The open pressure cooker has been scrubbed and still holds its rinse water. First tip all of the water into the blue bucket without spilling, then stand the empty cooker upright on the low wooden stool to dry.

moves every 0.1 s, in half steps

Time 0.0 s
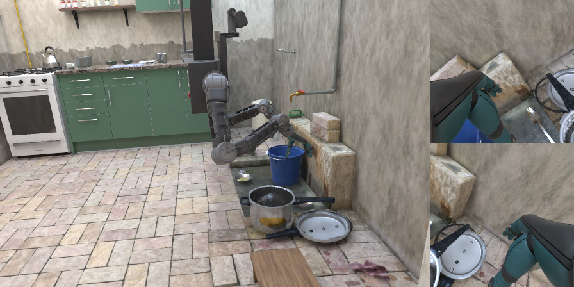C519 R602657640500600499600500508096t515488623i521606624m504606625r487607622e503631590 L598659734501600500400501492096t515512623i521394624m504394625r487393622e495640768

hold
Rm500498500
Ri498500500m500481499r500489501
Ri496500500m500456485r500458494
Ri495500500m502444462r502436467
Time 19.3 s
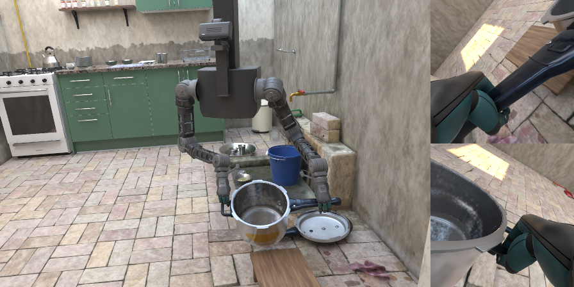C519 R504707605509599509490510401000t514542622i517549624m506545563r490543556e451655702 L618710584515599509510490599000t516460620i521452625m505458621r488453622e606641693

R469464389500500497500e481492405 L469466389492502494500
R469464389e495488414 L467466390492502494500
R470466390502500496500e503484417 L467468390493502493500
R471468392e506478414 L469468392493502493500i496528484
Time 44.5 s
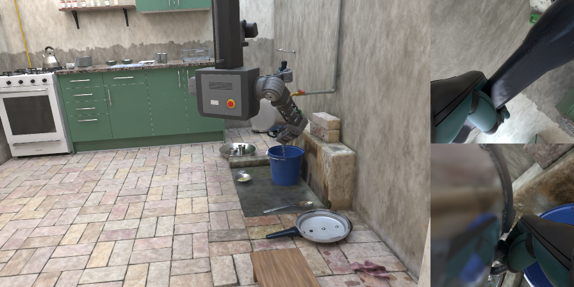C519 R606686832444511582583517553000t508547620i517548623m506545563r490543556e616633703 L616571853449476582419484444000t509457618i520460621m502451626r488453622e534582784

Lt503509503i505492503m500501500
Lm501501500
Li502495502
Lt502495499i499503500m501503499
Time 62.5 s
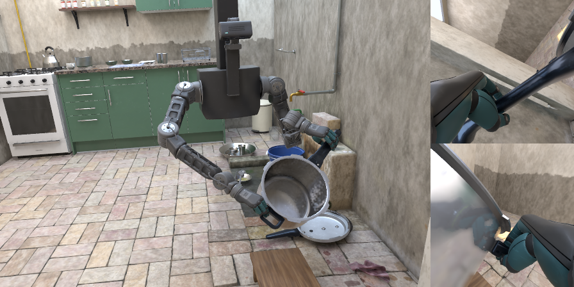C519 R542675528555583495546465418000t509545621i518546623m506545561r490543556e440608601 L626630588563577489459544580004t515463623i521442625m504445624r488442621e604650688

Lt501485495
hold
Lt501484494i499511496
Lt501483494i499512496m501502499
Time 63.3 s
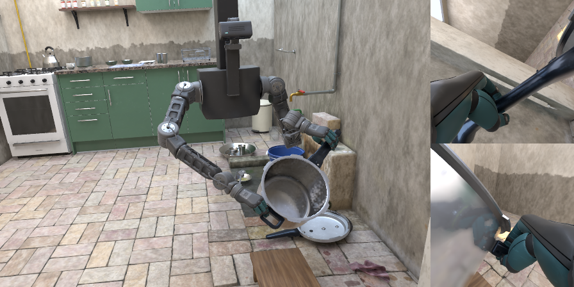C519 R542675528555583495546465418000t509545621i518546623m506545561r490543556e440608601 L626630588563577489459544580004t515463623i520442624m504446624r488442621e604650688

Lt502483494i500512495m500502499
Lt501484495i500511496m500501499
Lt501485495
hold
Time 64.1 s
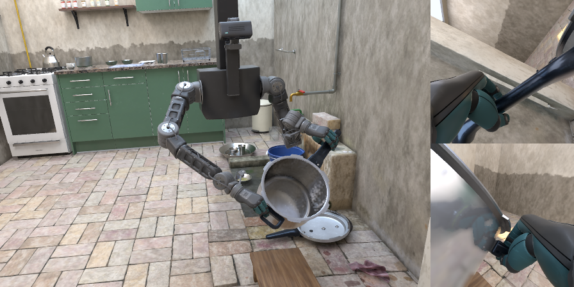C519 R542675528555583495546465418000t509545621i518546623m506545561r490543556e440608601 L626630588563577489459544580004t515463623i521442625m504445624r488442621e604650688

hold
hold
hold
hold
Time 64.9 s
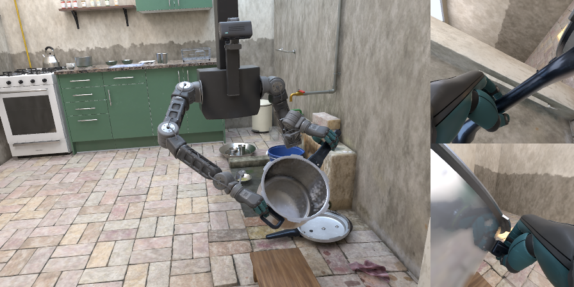C519 R542675528555583495546465418000t509545621i518546623m506545561r490543556e440608601 L626630588563577489459544580004t515463623i521442625m504445624r488442621e604650688

hold
hold
hold
hold
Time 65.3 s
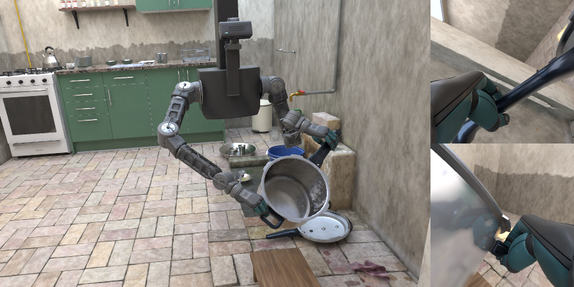C519 R542675528555583495546465418000t509545621i518546623m506545561r490543556e440608601 L626630588563577489459544580004t515463623i521442625m504445624r488442621e604650688

hold
hold
hold
hold
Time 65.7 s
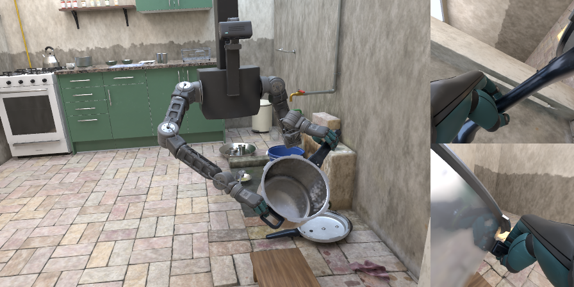C519 R542675528555583495546465418000t509545621i518546623m506545561r490543556e440608601 L626630588563577489459544580004t515463623i521442625m504445624r488442621e604650688

hold
hold
hold
hold
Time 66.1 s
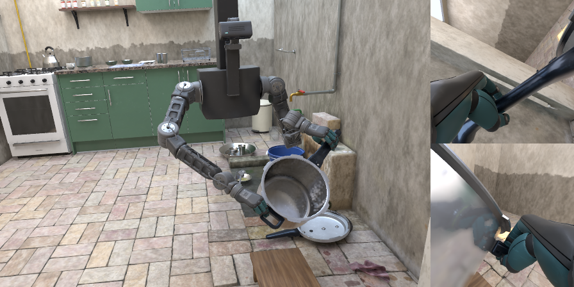C519 R542675528555583495546465418000t509545621i518546623m506545561r490543556e440608601 L626630588563577489459544580004t515463623i521442625m504445624r488442621e604650688

hold
R500500497498500504500 L507508485496504504500
R495504491494504508500 L516530471491508508500
R489510486493510513500 L526558455488514514500t502486496m500501500
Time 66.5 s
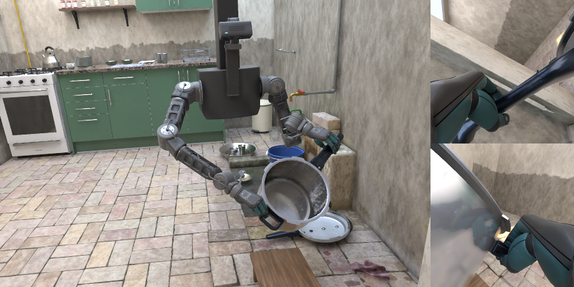C519 R541676526553584491544464418000t509545621i518546623m506545561r490543556e440611603 L628635585560579484460546580004t515463623i521442625m504445624r488442621e605650690

R486514483490512515500 L531572446484518518500
R483516480488514517500 L533582439484520521500
R485516478490514518500 L530582433484520521500
R484518477491514517500 L526582428484520521500t501487496i499510497
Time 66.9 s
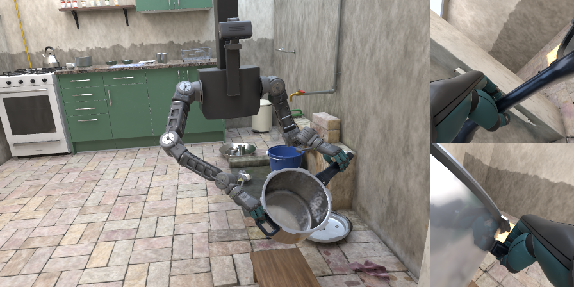C519 R537680522542588480539463416000t509545621i518546623m506545561r490543556e442622610 L634653573546583469465549580005t516463624i521442625m504445624r488442621e607650695

R484520477491512517500 L523582428483520522500t500488496m500500499e517494489
R483522480493512518500 L519582427484518521500t500489497i499509497r500502499e519494479
R483524483494512517500 L517582428485518519500t500490497m500499500
R485528484494514517500 L516582427485518519500
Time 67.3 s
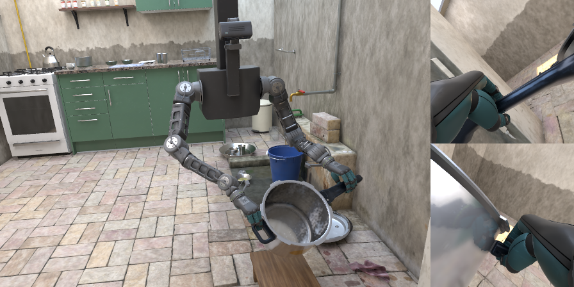C519 R533684518531591471535461415000t509545621i518545623m506545561r490543556e446628613 L637672560530585456468552579006t515464624i521441625m504444624r488443621e609649692

R486532483494512517500 L513582427487518521500t500489497
R486536483497512517500i507470479 L509584428488516520500m500501500r500501500
R486540483498510516500 L507582432488516517500
R489542486498508513500 L504574444490514515500
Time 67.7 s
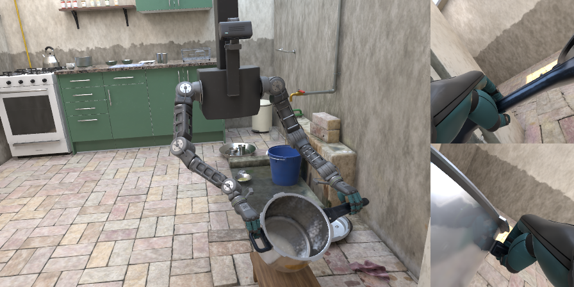C519 R530692515519592466531461413000t509545621i518545623m506545561r490543556e454632616 L638691547514584448470554579006t515464624i521442625m504445624r488443621e610648680

R492542491498506510500 L504560455493510513500
R494540497 L504544469496506507500t499490498i500509497
R497536500503500506500 L502532482498504504500t499491498i500508497
R499522499 L500514489t500492498i500507497r500499500
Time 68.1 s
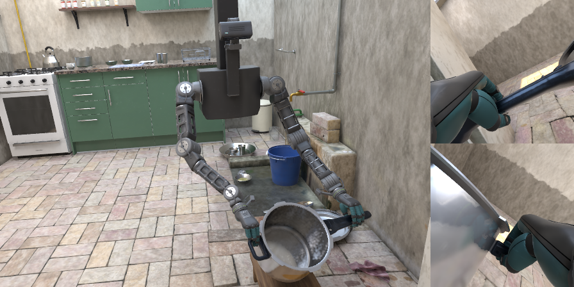C519 R529700514515592465530462413000t509545621i518545622m506545561r490543556e460633618 L638701542508583445470555578007t515465624i521441625m504445624r488443621e609646671

R500506497 Lt500493498i500506498m500499500
Lt500494498i500504498r500499501
Lt500495499i500504499m500498501
R502494496501498501500 Lt501491497i500505498m501500500
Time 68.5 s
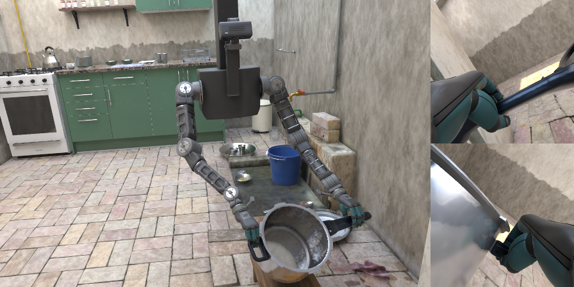C519 R529701514515592465530462412000t509545621i518545622m506545561r490543556e461633618 L637702542508583445470555578010t514467625i521441625m504443625r488442622e609645670

Lt502486496i499507498m500501500r500502499
Lt502484495i499508497m500502499
Lt502483495i499509497m500503499r500502499
L503494494t502482494i500511496
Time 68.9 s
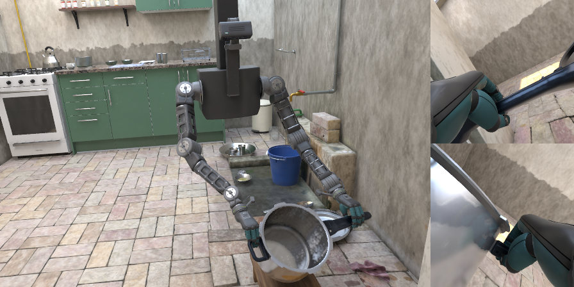C519 R529701514515592465529462412000t509545621i518545622m506545561r490543556e461634618 L637702542508583445470555578006t514465624i521441625m504445624r487443621e609645670

Lm500502499
hold
Lt502485495i499510496
Rt515538474i507471480
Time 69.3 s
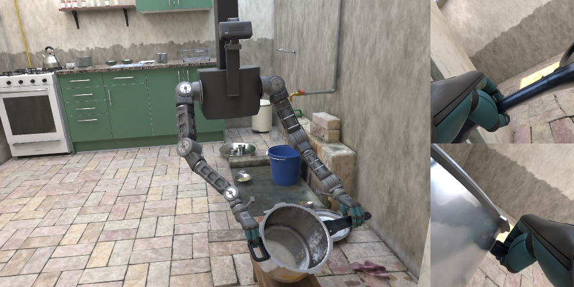C519 R529701514515592465529462412000t509545621i518545622m506545561r490543556e461634618 L637702542508583445470555578005t515464624i521441625m504445624r487443621e609645670

hold
hold
Lt502484494i499511496
hold
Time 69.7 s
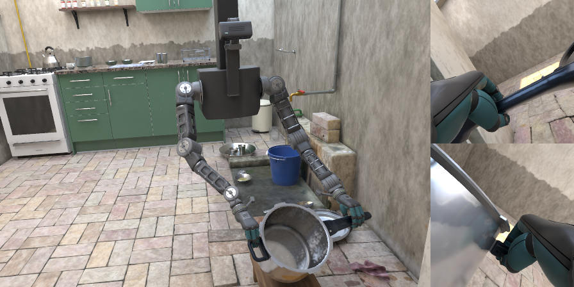C519 R529701514515592465529462412000t509545621i518545622m506545561r490543556e461634618 L637702542508583445470555578005t515464623i521441625m504445624r487444621e609645670

hold
Lt503482494i500512496m500502499r500501500
Lt503481493i500513495r500502500
hold
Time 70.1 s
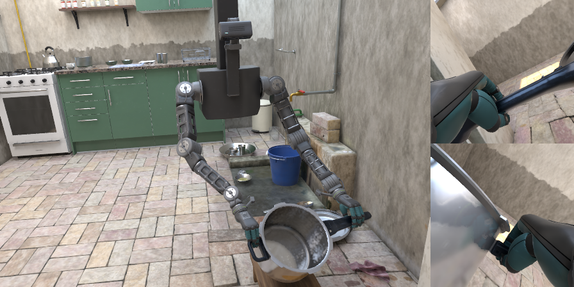C519 R528701514514592465529462412000t509545621i518545622m506545561r490543556e461634618 L637702542508583445470555578005t515463623i522442625m504446624r487444621e609645670

hold
Lt502483494i498512496r500502499
hold
hold
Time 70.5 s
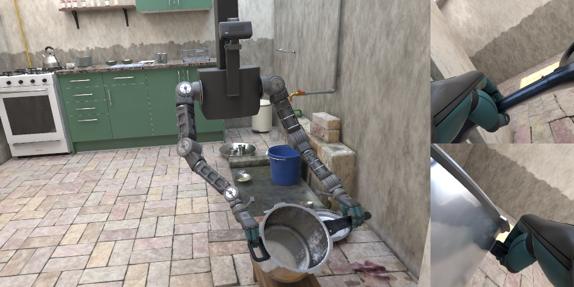C519 R528701514515592465529462412000t509545621i518545622m506545561r490543556e461634618 L637702542508583445470555578005t515463623i520442625m504446624r487445621e609645670

Lt502484495i500511496m500501500
Lt502485496
Lt502486496i500510496
Lt501487496i499509497m500500499r501501500
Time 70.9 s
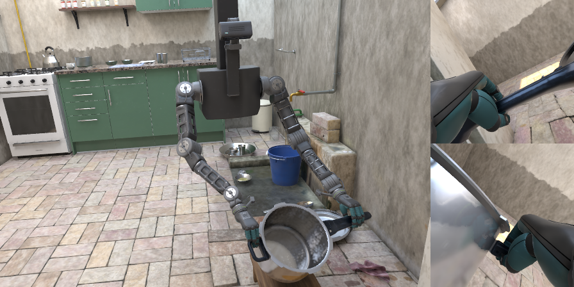C519 R528701514515592465529462412000t509545621i518545622m506545561r490543556e461634618 L637702542508583445470555578005t515464624i521442625m504446624r487445621e609645670

Lt501489497i499508497m500499500r501500500
Lt501490497i500507497
Lt501489497i500508497
hold
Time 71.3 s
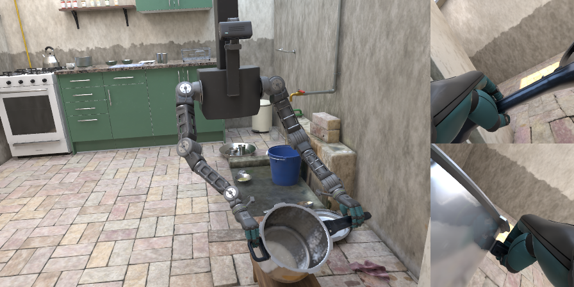C519 R528701514515592465529462412000t509545621i518545622m506545561r490543556e461634618 L637702542508583445470555578006t515464624i521441625m504445624r488444621e609645670

Lt501486496i499509497m500501500
Lm500501499
hold
hold
